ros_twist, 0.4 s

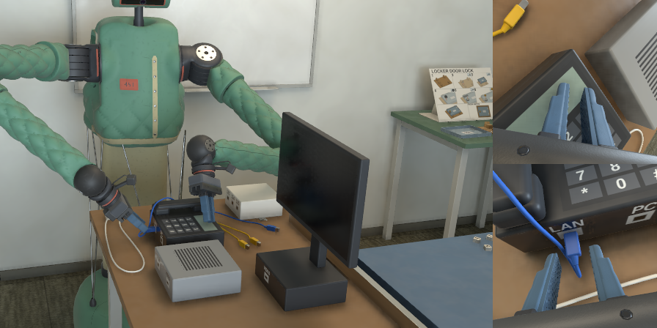R 736 -57 49, -8 69 -72, 99 10 -1, 32. L 804 128 90, 58 2 -81, 62 -66 42, 14. Base. Camera 2467 -236 828, -91 26 -32, 25 97 5

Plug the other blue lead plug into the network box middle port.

right_twist: {linear: {x: 0.004, y: -0.079, z: 0.082}, angular: {x: 0.00, y: 0.00, z: 0.00}}
right_gripper: {position: 0.032}
left_twist: {linear: {x: -0.002, y: -0.002, z: 0.115}, angular: {x: 0.00, y: 0.00, z: 0.00}}
left_gripper: {position: 0.014}
cmd_vel: {linear: {x: 0.000, y: 0.000}, angular: {z: 0.000}}
